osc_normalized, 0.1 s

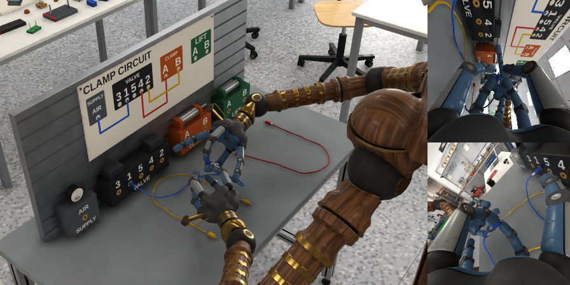R 676 81 134, -1 97 -26, 1 -26 -97, 8, tips 0 -13 162, 115 0 177, 0 14 162, -116 0 177. L 642 134 131, 87 -49 4, 34 68 65, 31, tips 0 25 179, 25 0 179, 0 -25 179, -25 0 179. Base. Camera -217 1160 1286, 50 -62 -61, -78 -63 0

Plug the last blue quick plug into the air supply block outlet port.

[0.000, 0.000, 0.000, 0.000, 0.000, 0.000, 1.00, 0.000, 0.000, 0.000, 0.000, 0.000, 0.000, 0.000, 0.000, 0.000, 0.000, 0.000, 0.000, 0.002, -0.071, 0.001, 0.000, 0.000, 0.000, 0.68, 0.000, 0.000, 0.000, 0.000, 0.000, 0.000, 0.000, 0.000, 0.000, 0.000, 0.000, 0.000, 0.000, 0.000, 0.000]
